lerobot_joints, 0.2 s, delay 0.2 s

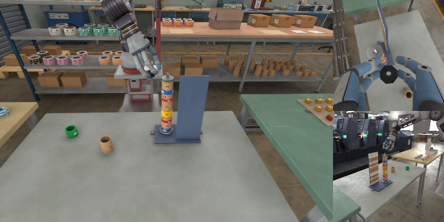R joints -4 27 83 32 63 6, 929 157 1083, 13 48 -87, 97 -26 1, 33, tips 19 -24 146, 18 24 146, -18 26 147, -18 -26 146. Torso joints 349. Base. Camera 1618 167 1368, -82 6 -57, 5 100 2
{"j1.pos": -3.6, "j2.pos": 26.8, "j3.pos": 82.9, "j4.pos": 31.6, "j5.pos": 63.5, "j6.pos": 5.6, "grip.pos": 26, "thumb_x.pos": 18.7, "thumb_y.pos": -24.4, "thumb_z.pos": 146.4, "index_x.pos": 18.4, "index_y.pos": 24.4, "index_z.pos": 146.3, "middle_x.pos": -18.4, "middle_y.pos": 26.1, "middle_z.pos": 146.8, "ring_x.pos": -18.4, "ring_y.pos": -26.2, "ring_z.pos": 146.4, "t1.pos": 348.6, "forward.pos": 0.0, "left.pos": 0.0, "turn_left.pos": 0.0}

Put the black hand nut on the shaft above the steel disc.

{"j1.pos": -7.2, "j2.pos": 23.8, "j3.pos": 84.1, "j4.pos": 31.0, "j5.pos": 65.9, "j6.pos": 6.0, "grip.pos": 26, "thumb_x.pos": 18.7, "thumb_y.pos": -24.6, "thumb_z.pos": 146.4, "index_x.pos": 18.4, "index_y.pos": 24.7, "index_z.pos": 146.4, "middle_x.pos": -18.4, "middle_y.pos": 14.9, "middle_z.pos": 143.7, "ring_x.pos": -18.4, "ring_y.pos": -16.0, "ring_z.pos": 144.5, "t1.pos": 348.6, "forward.pos": 0.0, "left.pos": 0.1, "turn_left.pos": 0.0}
